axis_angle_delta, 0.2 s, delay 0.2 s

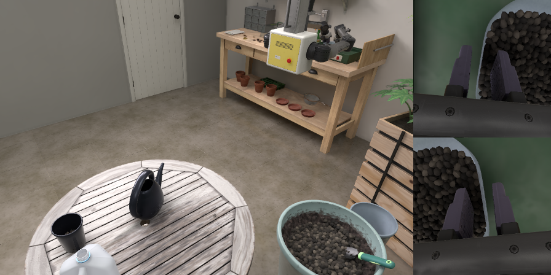R 751 -11 259, 50 0 -87, -6 -100 -3, 26. L 760 133 259, 50 -6 -86, -6 -100 4, 26. Base. Camera -1861 -1254 952, 53 65 -54, 77 -64 0

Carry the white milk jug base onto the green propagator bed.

right position: -0.4 0.0 5.1
left position: -0.4 0.1 5.2
base: 0.0 0.0 0.0
